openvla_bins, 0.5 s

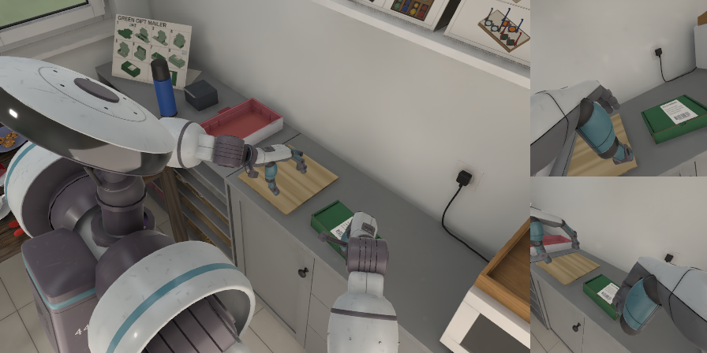R 223 176 1190, -18 44 88, 52 -72 46, 0, tips 29 54 100, 26 59 153, 9 54 93. L 75 8 1374, 36 65 67, -74 64 -22, 90, tips 21 -2 153, 30 -113 155, 6 -114 154. Base. Camera 1958, -1 -72 -69

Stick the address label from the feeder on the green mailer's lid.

127 127 127 128 128 128 0 128 128 128 128 128 128 128 128 128 126 128 128 128 128 128 195 128 128 128 128 128 128 128 128 128 128 128 128
